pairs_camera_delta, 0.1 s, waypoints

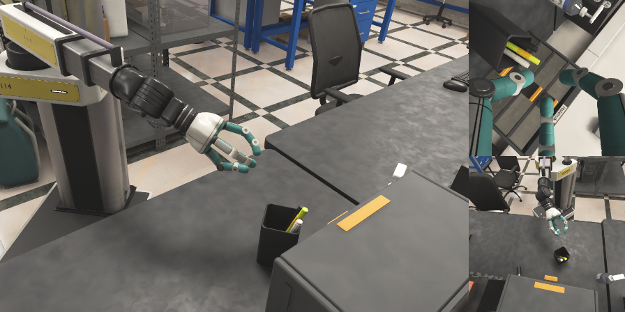R 33 9 874, 84 54 10, 49 -65 -59, 35, tips 0 -26 146, 22 12 147, -22 13 146. Camera 746, 6 -82 -58

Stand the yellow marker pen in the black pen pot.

position x=-16 y=-11 z=+7 rotation rx=-0.1 ry=+0.2 rz=-0.4 grip=-1 thumb thumb_x=+0 thumb_y=+0 thumb_z=+0 index index_x=+0 index_y=+0 index_z=+0 middle middle_x=-1 middle_y=-1 middle_z=+0
